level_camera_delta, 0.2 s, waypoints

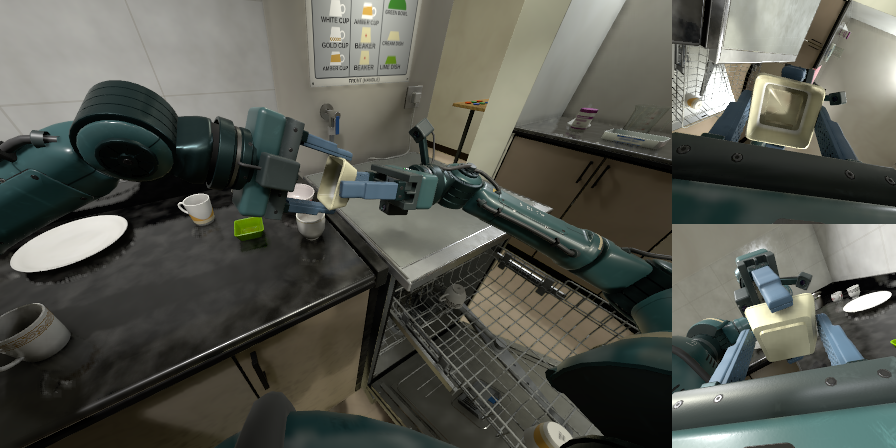R 5 143 286, -95 -17 -27, -31 24 92, 70. L -4 142 286, 78 43 45, 29 -89 34, 67. Base. Head -14 37. Camera 1226, 0 60 80, 100 0 0

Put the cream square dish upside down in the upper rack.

R500499500500500500496 L500500500500500500494 B500500500 E501500
